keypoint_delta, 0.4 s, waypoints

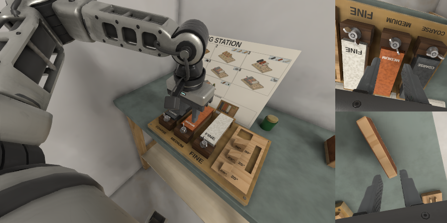R 520 309 173, -1 100 -1, 60 0 -80, 29. L 65 267 272, 12 99 12, -73 0 69, 36. Base. Head 29 43. Camera 390, 0 68 73, 100 0 0

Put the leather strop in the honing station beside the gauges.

R519510523492499494507499508 L453490558474504473474505473 B500500500
